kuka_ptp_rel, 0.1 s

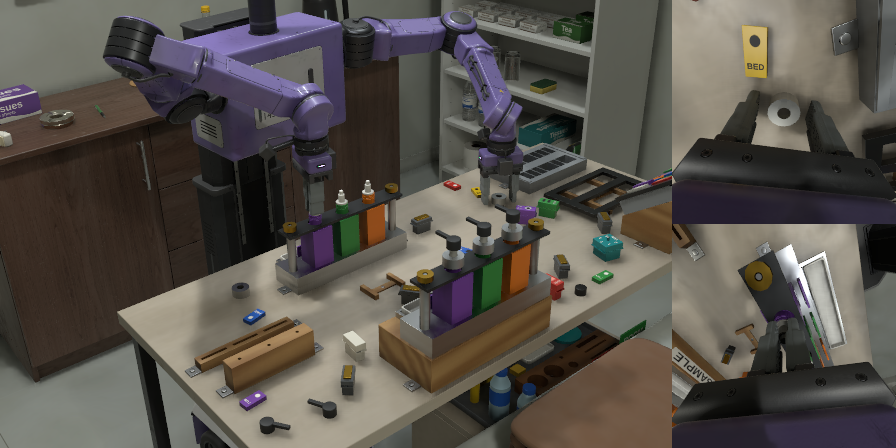R joints 141 38 43 127 -43 -72 14, 386 -148 165, 0 0 -100, -95 30 0, 12. L joints 79 79 81 111 -75 -85 25, 431 377 14, 0 0 -100, 55 84 0, 58. Torso joints 736. Base. Camera 1576 -1066 926, -68 56 -47, 65 76 -5

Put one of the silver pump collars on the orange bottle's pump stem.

R: GRIP(0.0)
L: PTP_REL {A1 0.05, A2 0.02, A3 0.01, A4 0.01, A5 0.06, A6 -0.07, A7 0.00}
L: GRIP(17.5)
